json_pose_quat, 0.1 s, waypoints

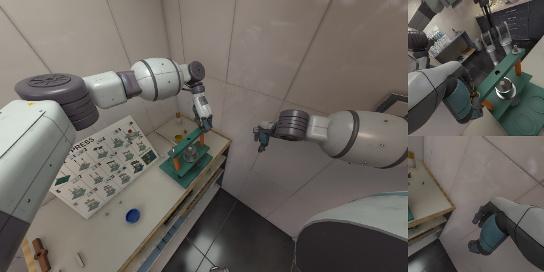R 476 -399 1033, 0 0 -100, 91 -42 0, 48, tips 21 23 153, 34 92 154, 10 92 155. L 615 -143 1075, 1 2 -100, 96 29 2, 12, tips 24 -35 133, 26 -81 135, 8 -54 93. Base. Head -15 46. Camera 120 -21 1540, 67 -18 -72, -26 -97 0
{"right": {"position": [0.476, -0.399, 1.033], "rotation": [0.001, 0.843, 0.538, 0.000], "gripper": 0.048, "thumb": [0.021, 0.023, 0.153], "index": [0.034, 0.092, 0.154], "middle": [0.010, 0.092, 0.155]}, "left": {"position": [0.615, -0.143, 1.075], "rotation": [0.001, -0.597, -0.802, -0.011], "gripper": 0.012, "thumb": [0.024, -0.035, 0.133], "index": [0.026, -0.081, 0.135], "middle": [0.008, -0.054, 0.093]}, "base": [0.000, 0.000, 0.000], "head": [-0.261, 0.798]}

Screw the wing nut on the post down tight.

{"right": {"rotation": [0.003, 0.843, 0.538, 0.000], "gripper": 0.049}, "left": {"rotation": [0.004, -0.665, -0.747, -0.009], "gripper": 0.010, "thumb": [0.023, -0.037, 0.132], "index": [0.026, -0.080, 0.135], "middle": [0.009, -0.054, 0.092]}, "base": [0.000, 0.000, 0.001], "head": [-0.256, 0.799]}
